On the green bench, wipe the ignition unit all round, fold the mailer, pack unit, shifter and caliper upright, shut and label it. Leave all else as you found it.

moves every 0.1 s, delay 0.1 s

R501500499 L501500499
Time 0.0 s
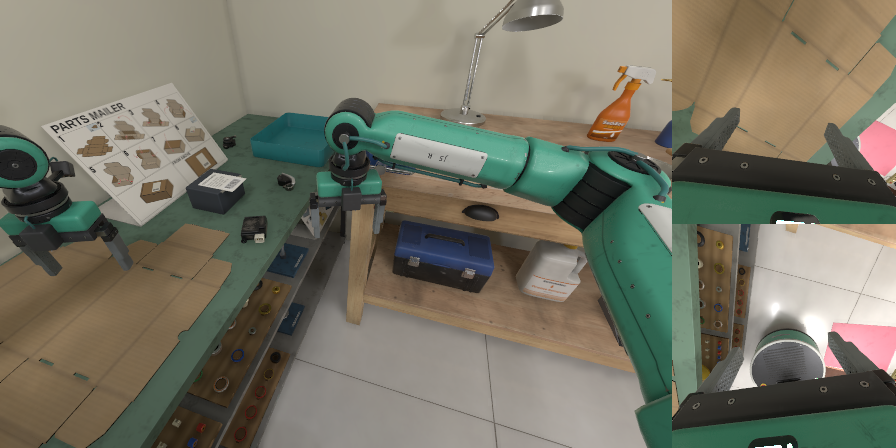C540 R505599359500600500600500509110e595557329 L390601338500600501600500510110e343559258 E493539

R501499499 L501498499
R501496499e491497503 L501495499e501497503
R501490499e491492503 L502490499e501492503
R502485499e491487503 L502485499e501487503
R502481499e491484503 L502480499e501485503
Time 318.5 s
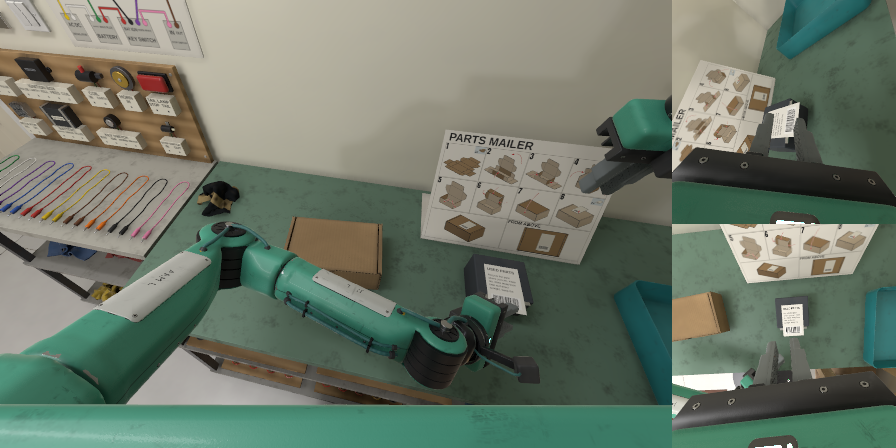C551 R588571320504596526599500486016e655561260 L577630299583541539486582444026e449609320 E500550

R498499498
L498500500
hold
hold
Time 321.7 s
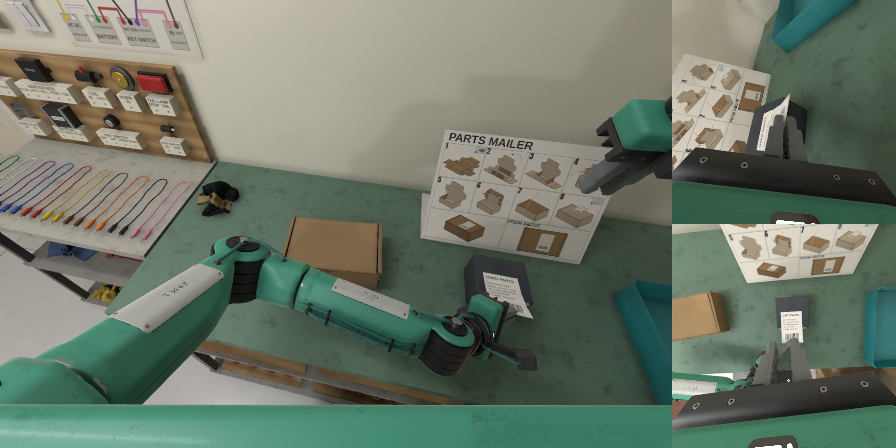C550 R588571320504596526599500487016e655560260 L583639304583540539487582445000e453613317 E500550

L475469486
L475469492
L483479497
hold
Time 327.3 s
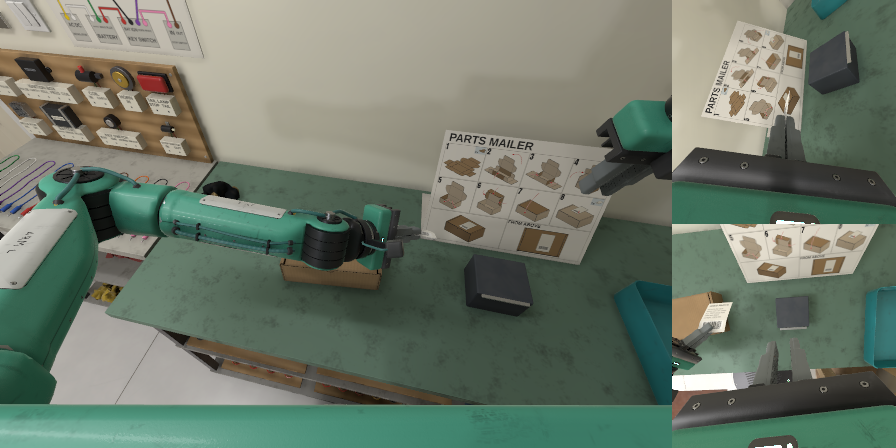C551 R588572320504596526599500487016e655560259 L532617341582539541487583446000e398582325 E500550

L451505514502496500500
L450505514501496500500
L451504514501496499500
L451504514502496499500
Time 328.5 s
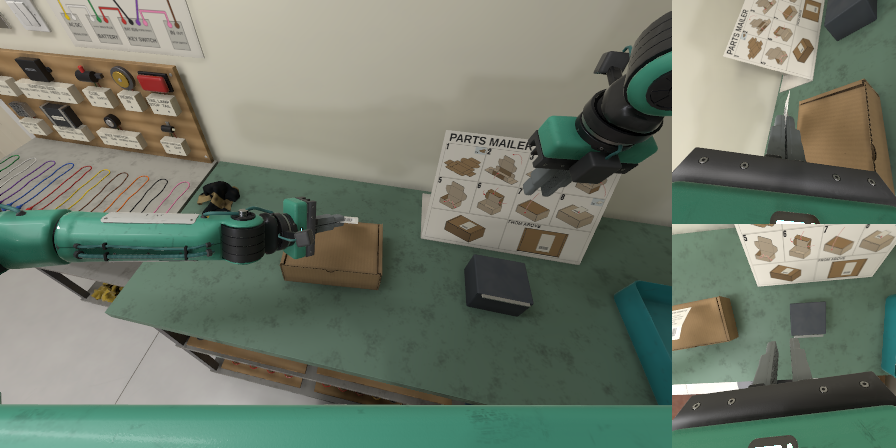C551 R574585332504597525599500486016e648566278 L501621351578538550493585447000e369581307 E500550

R463530528e476504537 L500499498
R463529529e475510536
R465528527
R478518517
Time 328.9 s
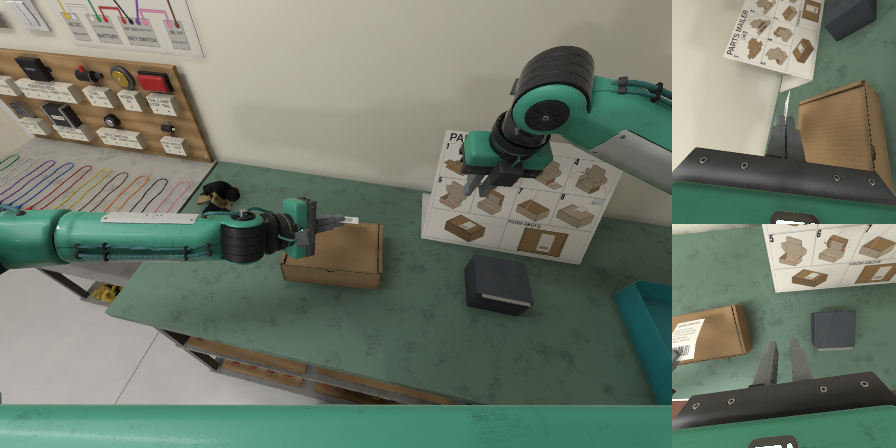C551 R559597345504597525599499486016e638570293 L502621351578538550493585448000e370582307 E500550

R492506505
hold
hold
hold
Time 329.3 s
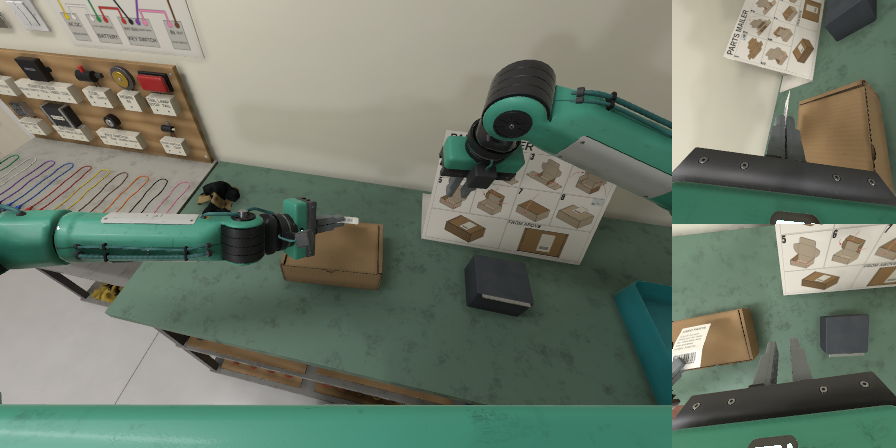C551 R557599347504596526599500486016e636571295 L502621351578537550493585448000e369582307 E500550

hold
R500499500
R500499500
hold
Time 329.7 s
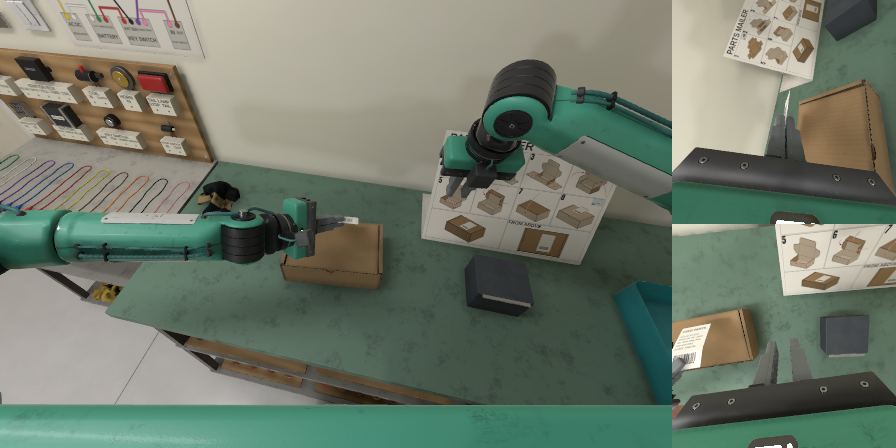C551 R557599347504596526599500486016e636571295 L502621351578538550493585447000e370582307 E500550

hold
R485517506496500500500 L500512500
R471534514492500501500 L500524501
R464542518491500501500 L499529501
R464540518491500501500 L499525498
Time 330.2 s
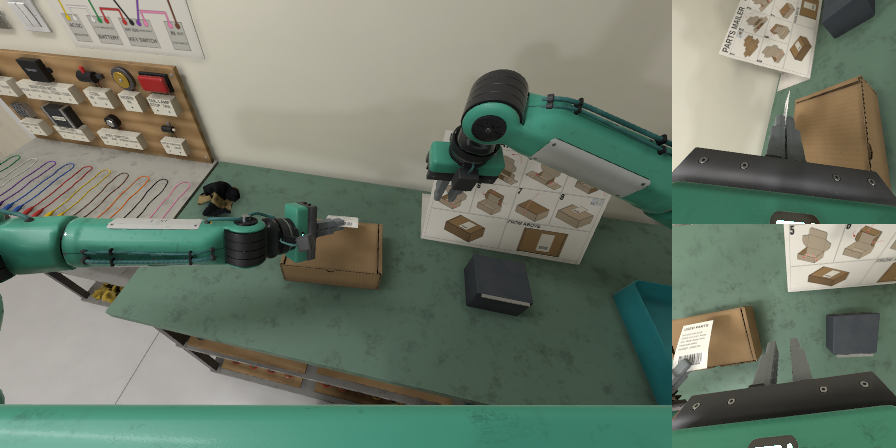C551 R549609351503598518599500486016e627577303 L502627351578538550493585447000e370588306 E500550

R465539516491500501500 L500519493
R466539515491500502500 L499516491
R464537514493500502500e464516520 L499515491e500511495
R462534513494500501500 L499515492
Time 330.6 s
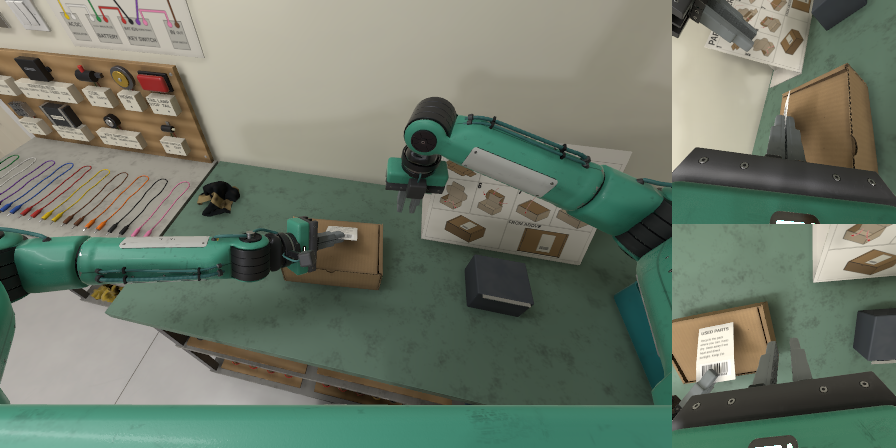C551 R534626359501600505599500486016e613585312 L501636349578538550493585447000e370595302 E500550

R461525510496500501500 L500514493
R459518507 L499513493
R458515504 L500512494
R459515503 L500512495
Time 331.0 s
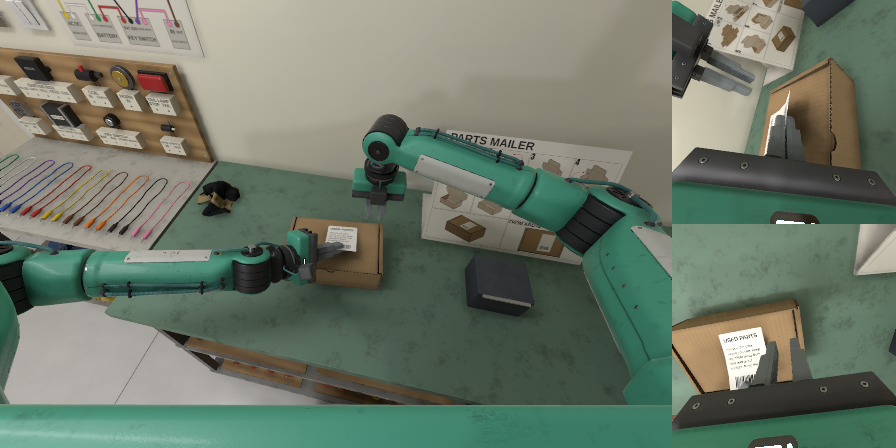C551 R517636363500600499599500486016e597590319 L501642346578538550493585447000e371600300 E500550

R467516503501500500500 L500507497
R476517503
R488519501
R497519499
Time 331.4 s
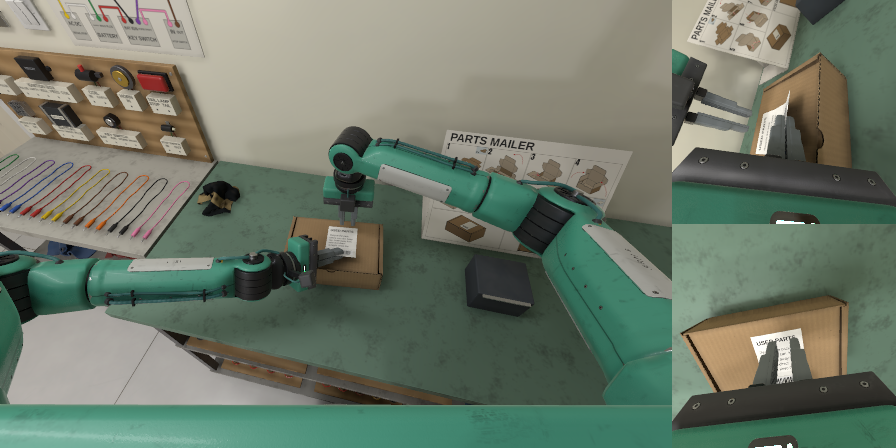C551 R504645365500600500599500486016e587594321 L501645346578537550493585448000e371601299 E500550

R501512498
R501503499
hold
hold
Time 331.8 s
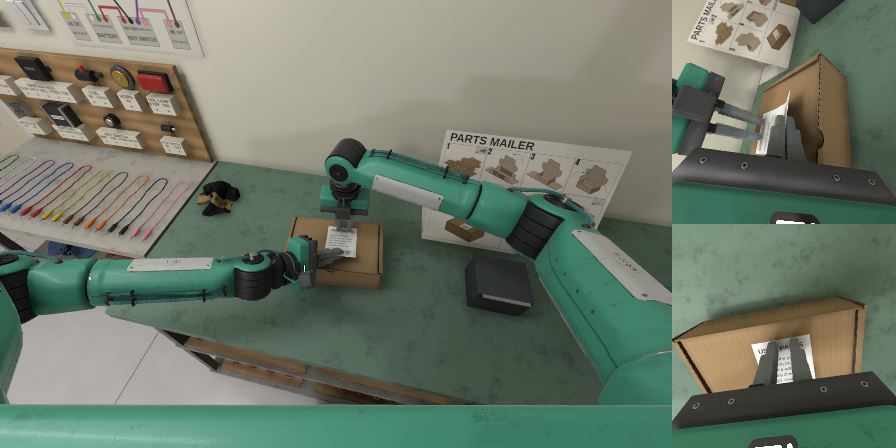C551 R504648365500600500599500486016e587596321 L501645346578538550493585448000e371601299 E500550

R500499499
hold
hold
R501499498
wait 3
R500500499
R500501499
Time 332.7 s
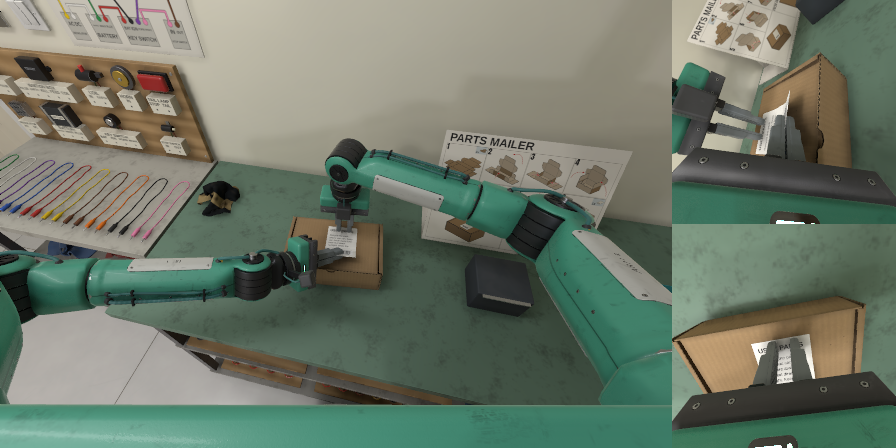C551 R504648365500600500599500486016e587596320 L501645346578538550493585448000e371601299 E500550

R500502499
R501503499
R501503499
R501504499
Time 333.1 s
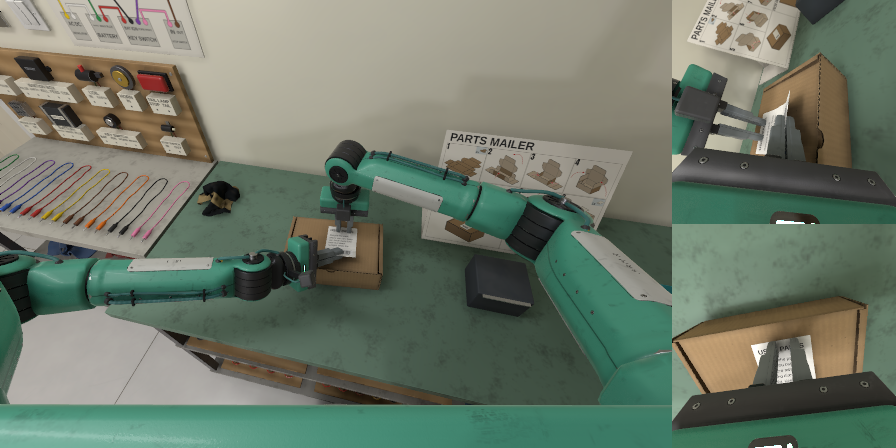C551 R504649365500600500599500486016e587596320 L501645346578537550493585448000e371601299 E500550

hold
hold
L500499499500500500510
L500498497500500500511
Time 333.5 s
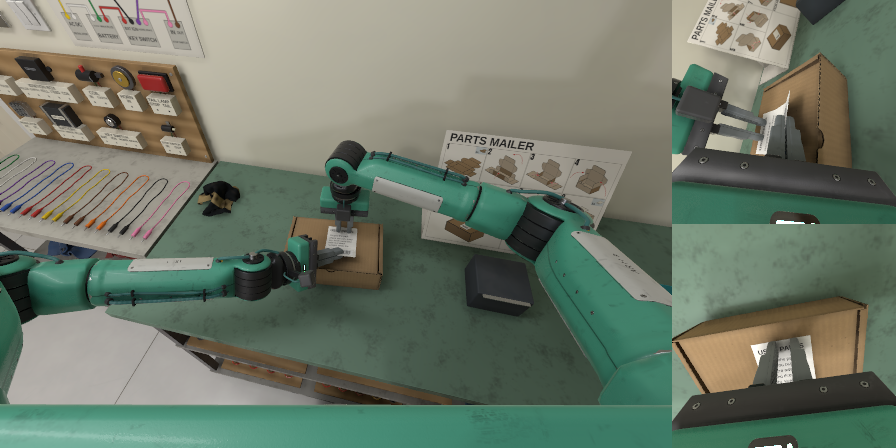C551 R504649365500600500599500486016e587596321 L501645346578537550493585448008e371602299 E500550

L499497491
L498496484
R501503499 L497497476
L497498470
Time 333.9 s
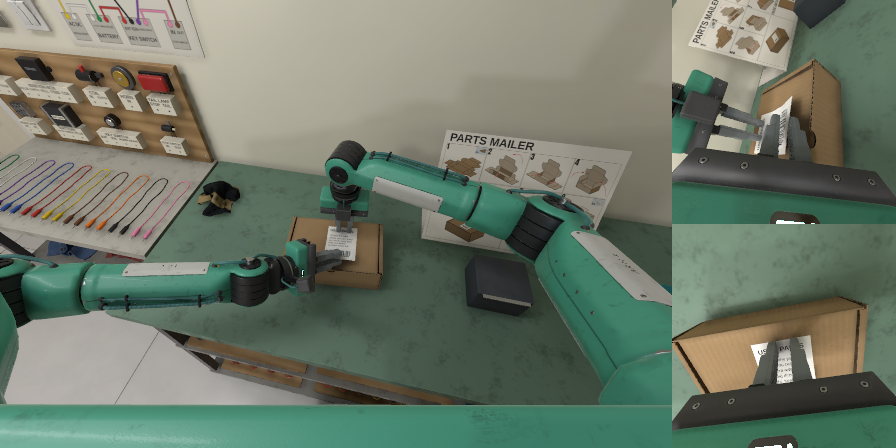C551 R504649365500600500599500486016e587596321 L500644340578537550493585448011e369602296 E500550

L497503470
L498509475500500500489
L499518485
L501522495
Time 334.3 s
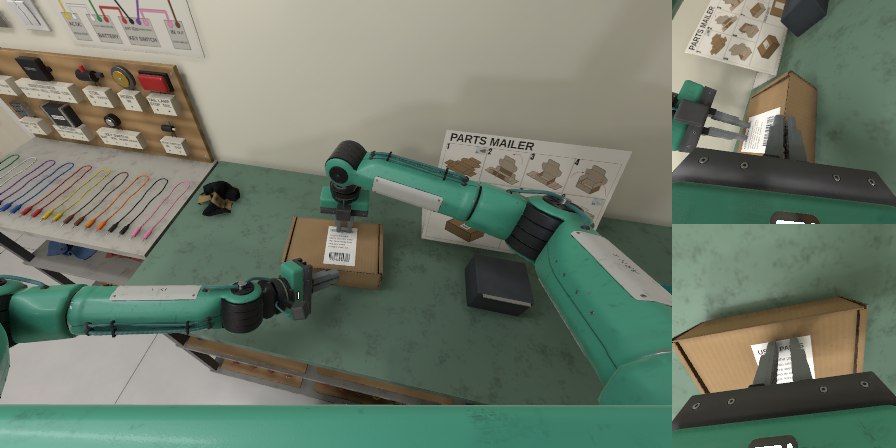C551 R504649365500600500599500486016e587596321 L499648330578538550493585447000e367608290 E500550

L502517504e505507499
L502508508
L501501507
hold
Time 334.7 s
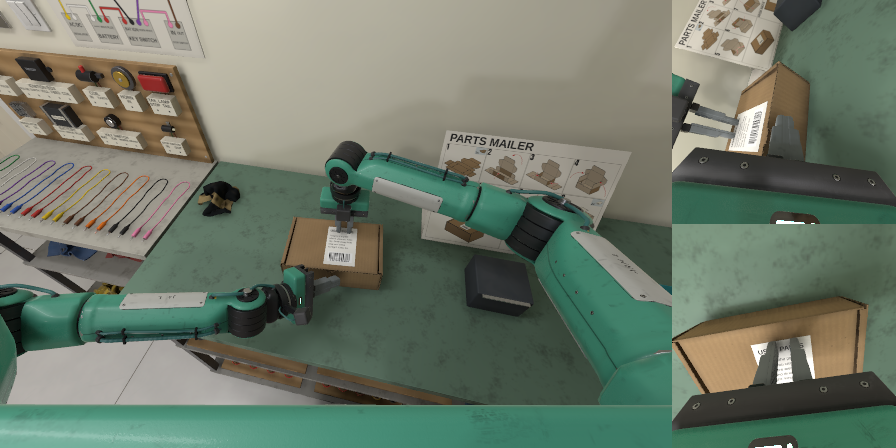C551 R504649365500600500599500486016e587596321 L499653332578537550493585448000e368610290 E500550

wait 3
L501499499
L502499499
hold
hold
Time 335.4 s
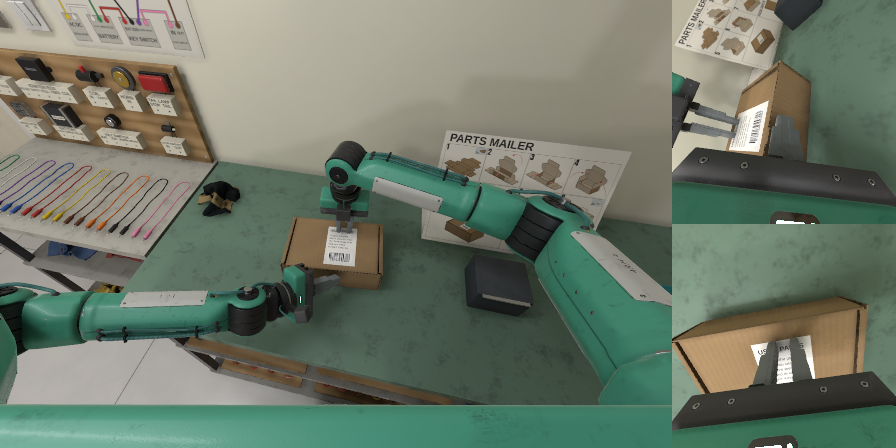C551 R504649365500600500599500486016e587596321 L499653332578537550493585447000e368610290 E500550

hold
R500503488
R498503478
R497503470
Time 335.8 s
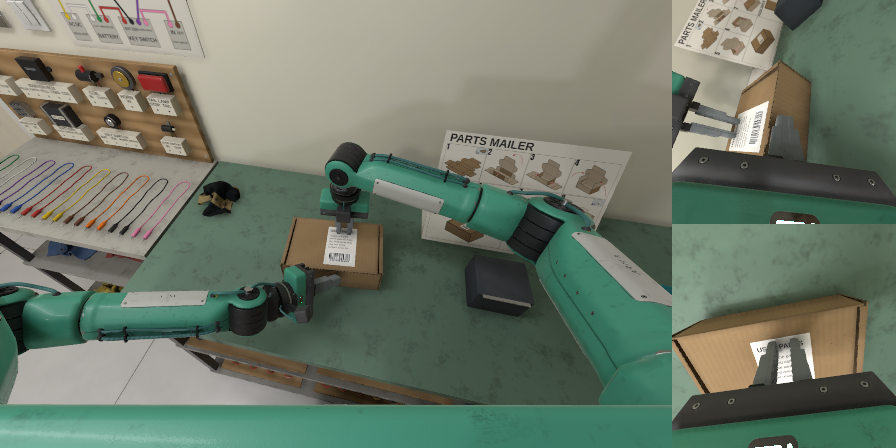C551 R504649361500600501599500486016e588597319 L499653332578538550493585447000e368610290 E500550

R497503469
R497502470
R497502472
R497501472
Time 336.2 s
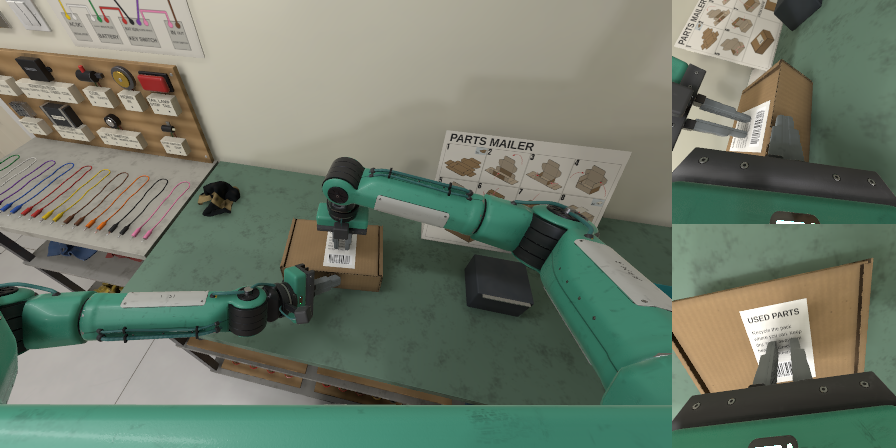C551 R502650350500600501599500486016e590600318 L499653332578537550493585447000e368610290 E500550

R498500474499500500505e503503498
R499494485 L501500500
R500488501500500500512
R502489520
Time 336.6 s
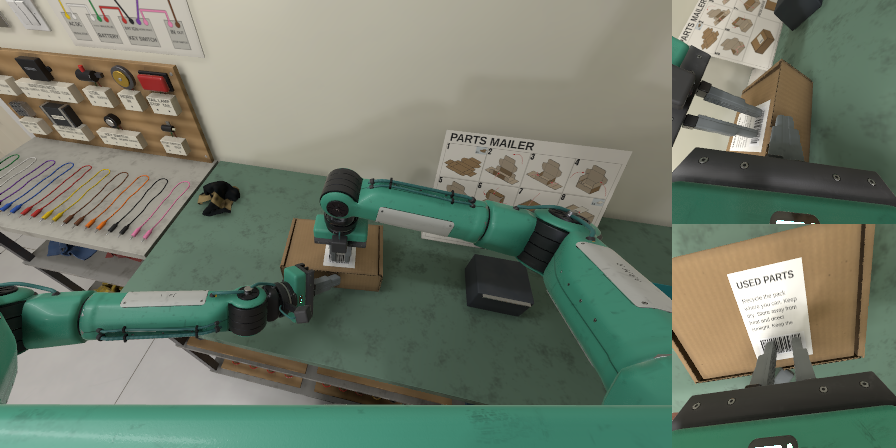C551 R501647345500600500599500486033e591600318 L499653332578537550493585447000e368609290 E500550

R505495535500500500514
R506499543
R506501544500500500503
R505503532
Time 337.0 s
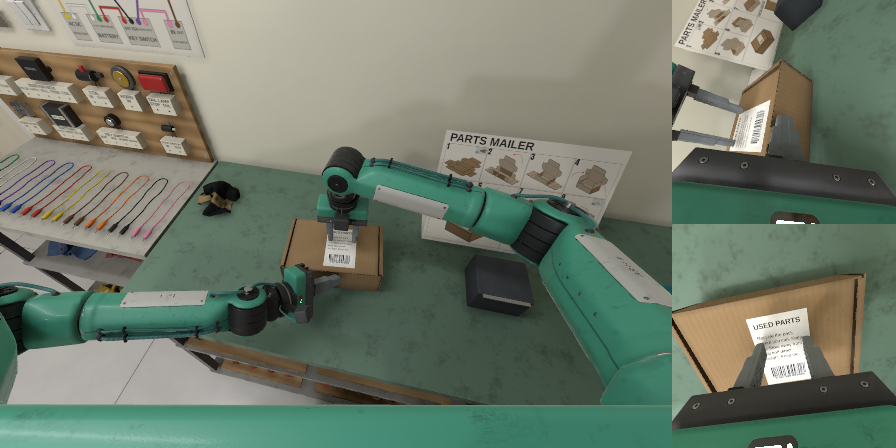C551 R504647361500600500599500486050e588597320 L499653332578537550493585447000e368609290 E500550

R504505517
R502507505
R501506497
R499504486e504502498
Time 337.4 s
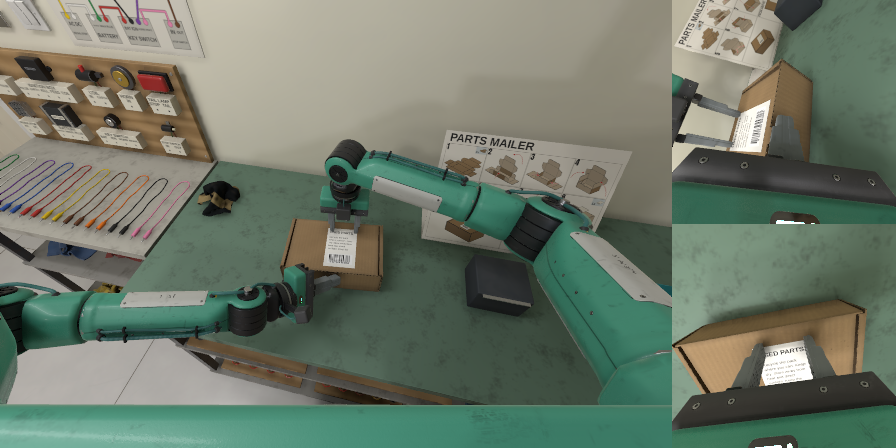C551 R504649365500600500599500486050e587597320 L499653332578537550493585447000e368610290 E500550

R498503476e506503497
R497503470e507506495
R497502470e505507495
R497502471e504506496
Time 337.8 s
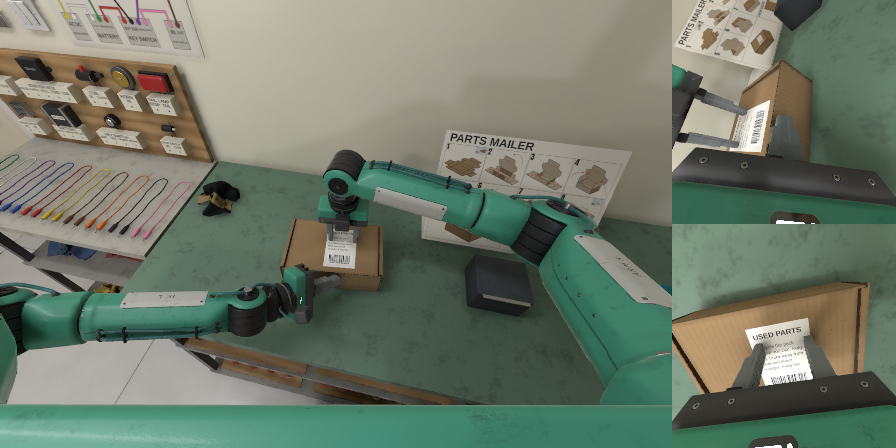C551 R503650355500600501599500486050e589599319 L499653332578537550493585447000e368610290 E500550

R497502471
R497501471
R498501474
R499501483
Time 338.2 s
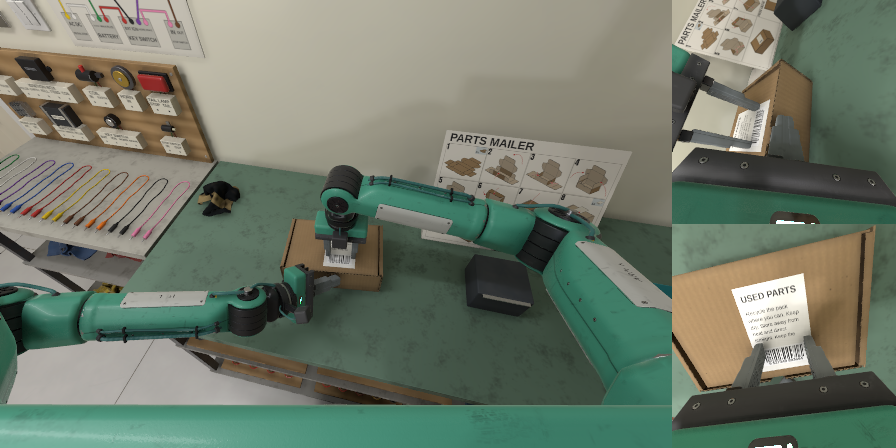C551 R501650344500600501599500486050e591601317 L499653332578538550493585447000e368610290 E500550

R500500493
hold
R500500499
R501497499499499500493 L500497498
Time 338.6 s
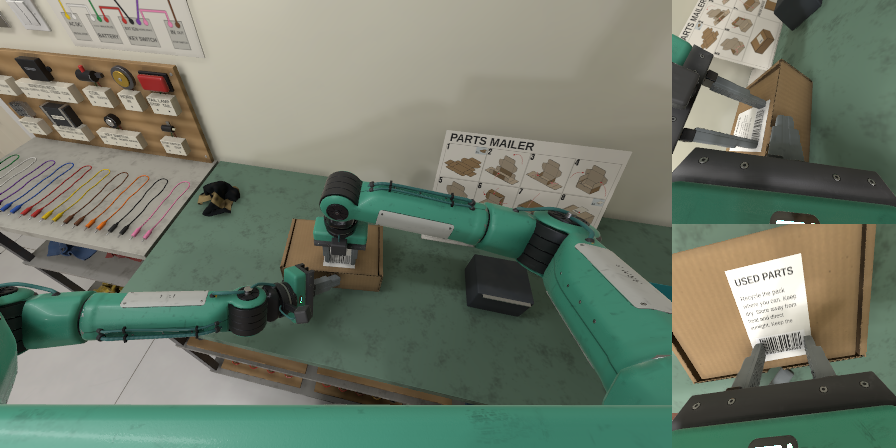C551 R501650342500600500599500486050e591601317 L499653332578538550493585447000e368610290 E500550

R502483497500498500500 L494486492
R505469497500494500489 L486474488
R512473499500480500500 L479468495
R519486504500466500491 L476468508499500501500
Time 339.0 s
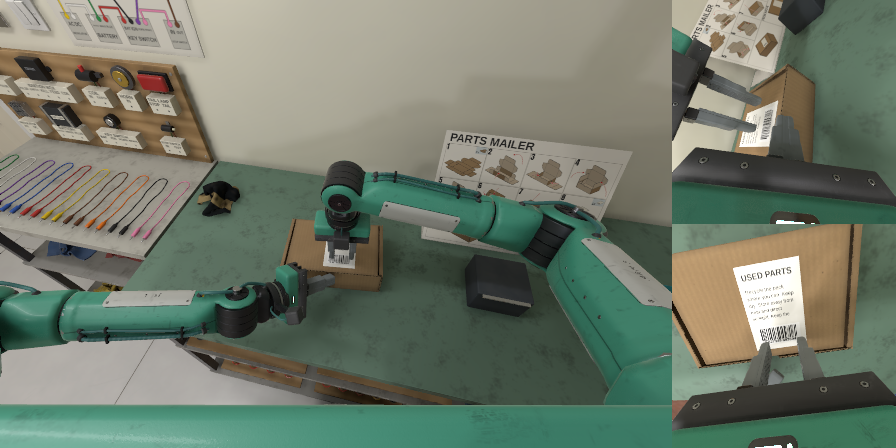C551 R504641341500600500600500500034e594597318 L494644330578537550493585447000e362603288 E500550

R523496508500459500500 L477476519494497505500
R525500510500458500490e521484497 L478485523488494510500
R524501509500461500500e520484497 L481495523482491515500
R522499508500465500500 L483502522479489519500
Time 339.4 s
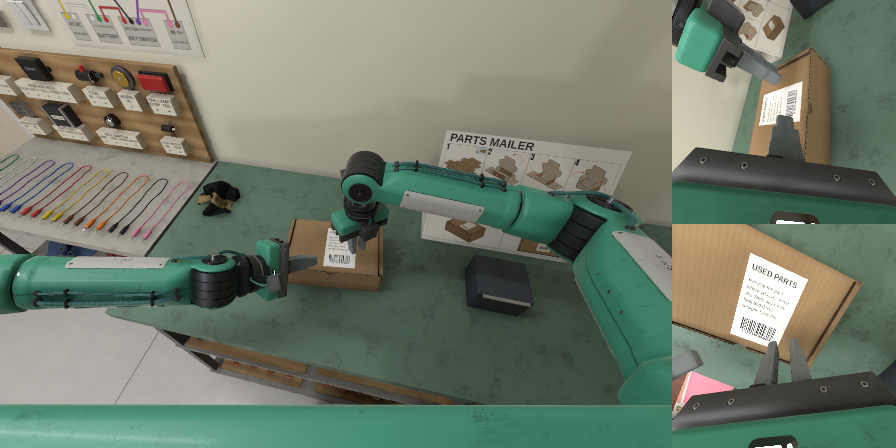C551 R513641345500600500583500556015e602590316 L484637339568555549488574434000e360581297 E500550

R521500507500466500493 L483506521476487522500
R523500508500464500500 L481507523473486524500
R523502508500463500495 L479506524471485526500
R520505506500468500500 L478505524470484527500
